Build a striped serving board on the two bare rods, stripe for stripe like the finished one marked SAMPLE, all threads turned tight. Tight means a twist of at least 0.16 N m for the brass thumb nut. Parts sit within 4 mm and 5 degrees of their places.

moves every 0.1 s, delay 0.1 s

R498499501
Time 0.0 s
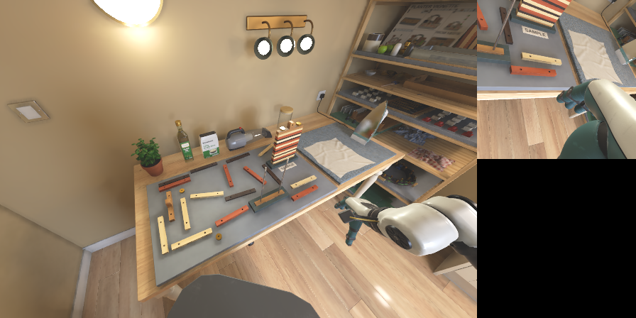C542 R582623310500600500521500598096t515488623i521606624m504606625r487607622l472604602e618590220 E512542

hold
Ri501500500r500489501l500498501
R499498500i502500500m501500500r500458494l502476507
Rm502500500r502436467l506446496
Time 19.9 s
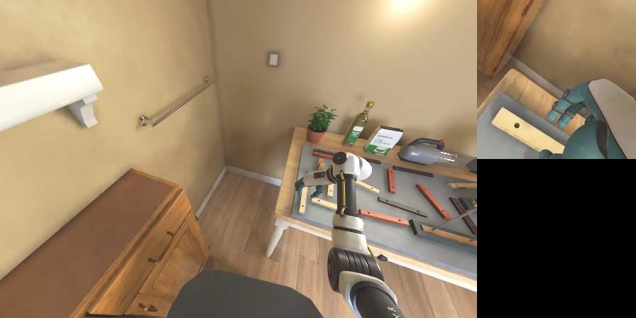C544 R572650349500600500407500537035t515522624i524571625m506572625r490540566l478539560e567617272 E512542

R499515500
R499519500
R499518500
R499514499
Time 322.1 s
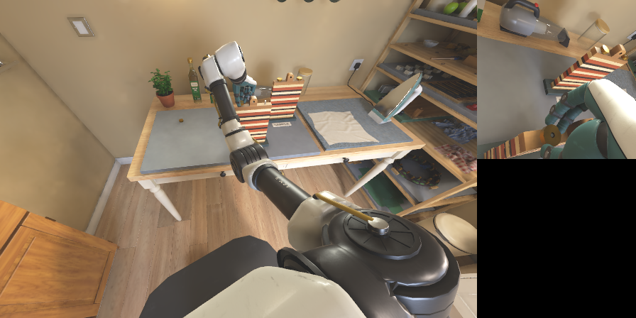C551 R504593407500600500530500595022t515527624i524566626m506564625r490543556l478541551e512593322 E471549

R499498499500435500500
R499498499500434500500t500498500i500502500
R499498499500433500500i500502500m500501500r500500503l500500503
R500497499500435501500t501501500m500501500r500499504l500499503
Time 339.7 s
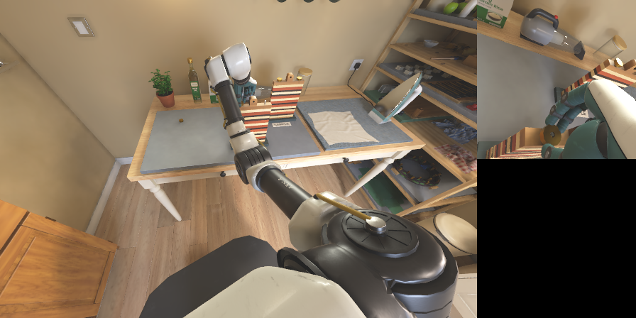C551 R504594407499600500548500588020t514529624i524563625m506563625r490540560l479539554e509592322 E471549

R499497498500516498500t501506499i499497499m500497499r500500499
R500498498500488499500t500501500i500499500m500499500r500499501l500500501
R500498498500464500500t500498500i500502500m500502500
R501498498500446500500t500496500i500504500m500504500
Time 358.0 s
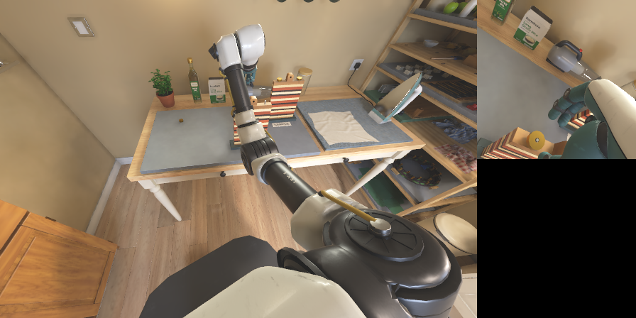C550 R503583407500600500497500600040t514519624i523575626m506574625r490540566l479539560e516589327 E471549

B517505507
B525507510
B531509512
B536510515
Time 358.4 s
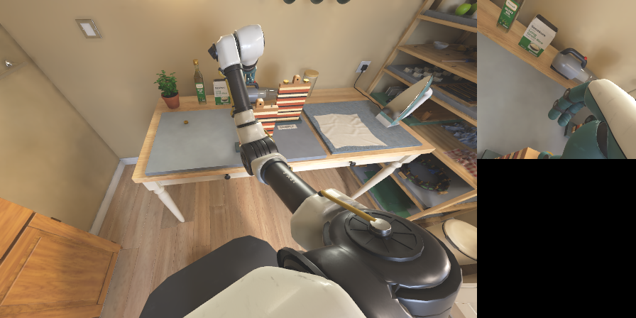C550 R503583407500600500497500600040t514519624i523575626m506574625r490540566l479539560e515589327 E471549

B540512517
B544513518
B547514518
B547514519
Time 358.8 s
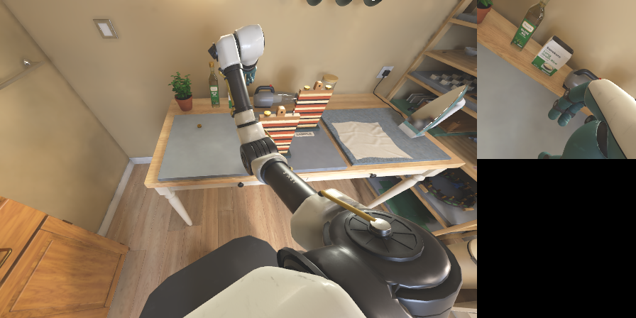C550 R503583407501600500497500600040t514519624i523575626m506574625r490540566l479539560e515589327 E471549

B546514519
B546513519
B543512517
B538511515
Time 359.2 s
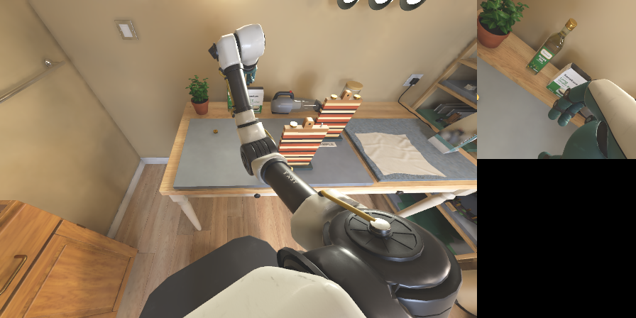C551 R504583407501600500497500600040t514519624i523575626m506574625r490540566l479539560e516589326 E471549

B533510513
B527508511
B519505508
B513503505
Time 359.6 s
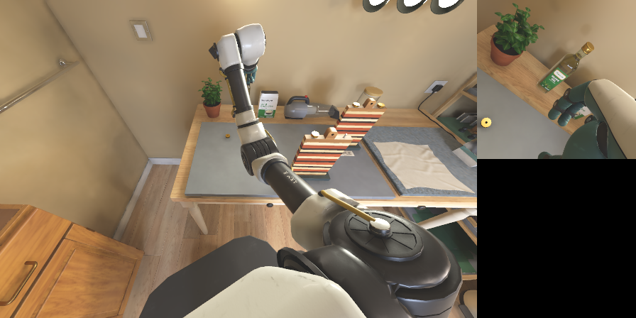C551 R504583406501600500497500600040t514519624i523575626m506574625r490540566l479539560e517589325 E471549

hold
hold
hold
hold
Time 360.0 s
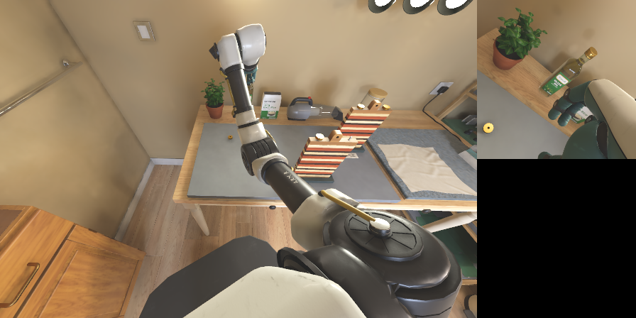C551 R504583406500600500497500600040t514519624i523575626m506574625r490540566l479539560e516589326 E471549

hold
hold
hold
hold
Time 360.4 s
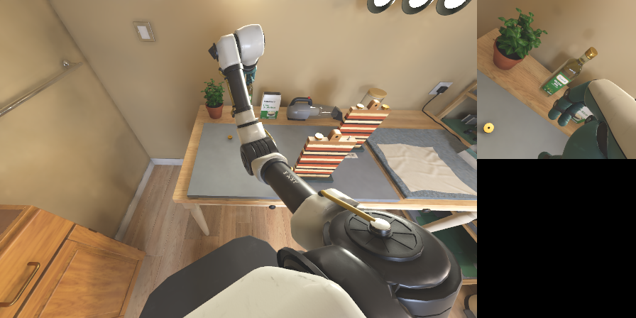C551 R503583407501600500497500600040t514519624i523575626m506574625r490540566l479539560e516589326 E471549

hold
R498510501500499500500
R495524504500498500500
R491544508500496500500
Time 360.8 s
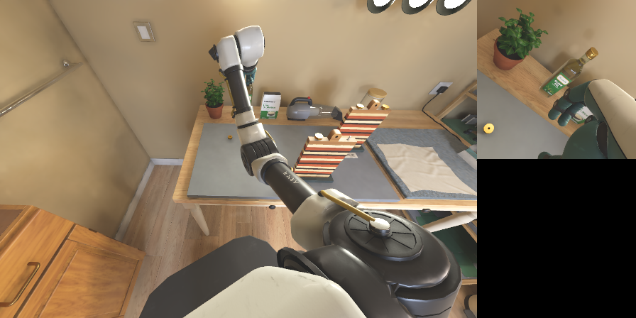C551 R503587408501600499495501600040t514519624i523575626m506574625r490540566l479539560e517591325 E471549

R489556512500495500500
R487567513500494500500
R487568514501494500500
R487570514501493500500
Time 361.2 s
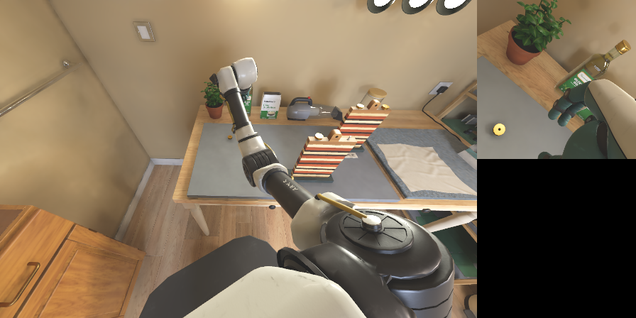C551 R498611413501600499488501599041t514519624i523575626m506574625r490540566l479539560e518599320 E471549

R487569514501493500500
R488568514501494501500
R488563513501495501500
R490550510501496500500
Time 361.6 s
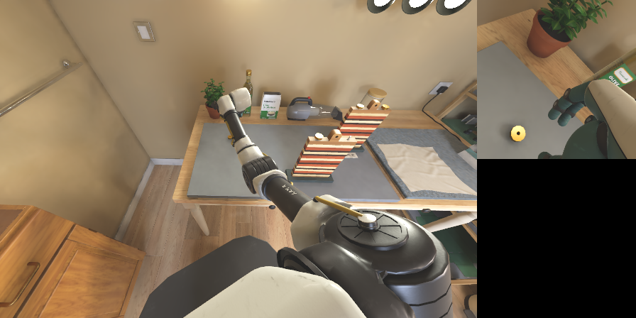C551 R494638419500600499480501598041t514519624i523575626m506574625r490540566l479539560e517601319 E471549

R492534506501496500500
R496515503
R499505500
hold
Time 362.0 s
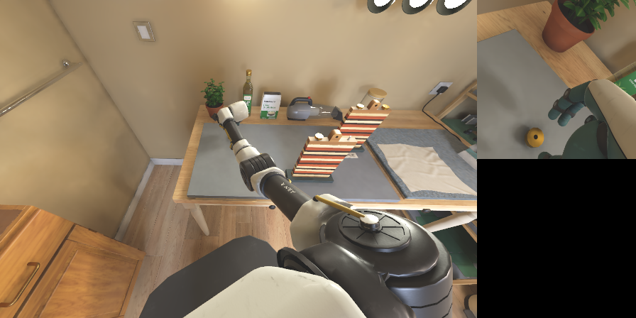C551 R492648421500600499476501597041t514519624i523575626m506574625r490540566l479539560e516599319 E471549

hold
R497501497501503500500
R494506496501505500500
R494513496500504500500
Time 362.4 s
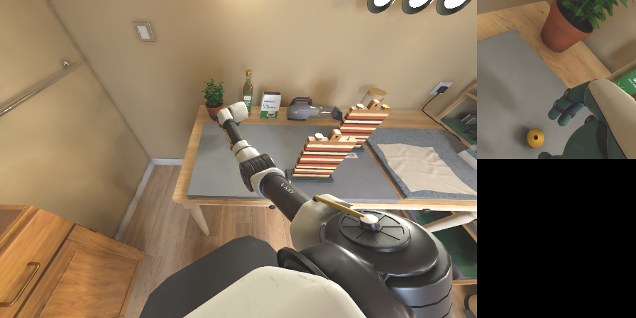C551 R491649420500600500480500598041t514519624i523575626m506574625r490540566l479539560e515600319 E471549

R497517498t501507500i500493500m500494500
R499517498t501513500i500487500m500488500
R499513498m500488500
R500506498t500504499i500497499m500498499
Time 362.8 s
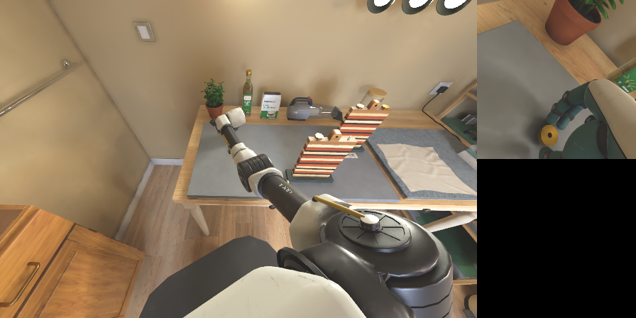C551 R490656420500600500481500598021t515528625i524565626m506565625r490540566l479539560e514599319 E471549

R500501498t500507497i499497498m500499498r500501498l500500498
Rt501513496i499495498m500497498r500500497l501500497
hold
Rm500495499r500500497l501501497
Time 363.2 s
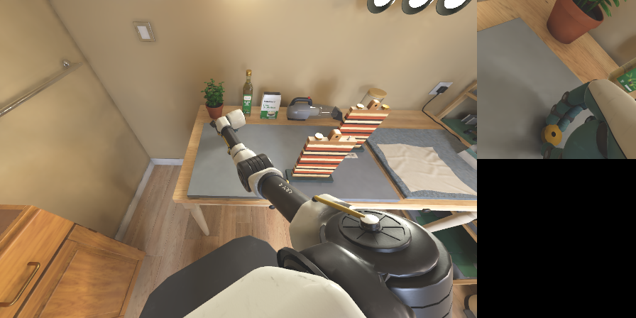C551 R490656420500600500481500598020t515530623i523565625m506565624r490540564l479539557e514599319 E471549

Rt501511497i499493498r500500497
Rm500494498l500500498
Rt501512497r500500497l500500498
hold
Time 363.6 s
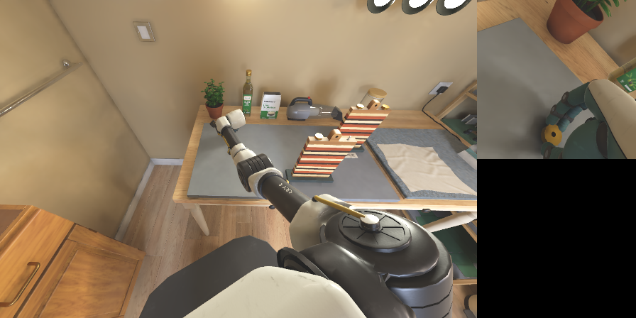C551 R490656420500600500481500598019t515530624i523564625m506565624r490540560l479540555e514599319 E471549

Rr500501497l500501498
hold
R500492499
R500480499r500501498l500501498
R500462497500495500500
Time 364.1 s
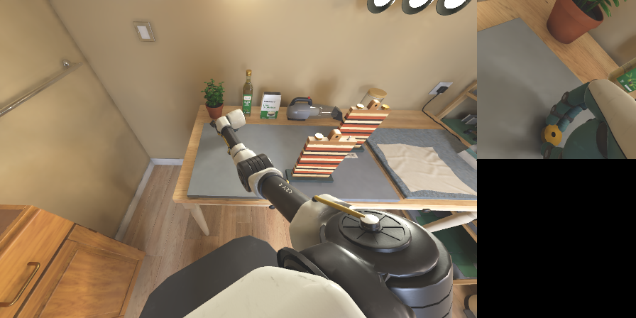C551 R490655420500600500481500598019t515530624i523564625m506565624r490541558l478541553e514599319 E471549

R501444493500487500500
R502432488500478500500r500502499
R503427485500470500500
R503425484500465500500
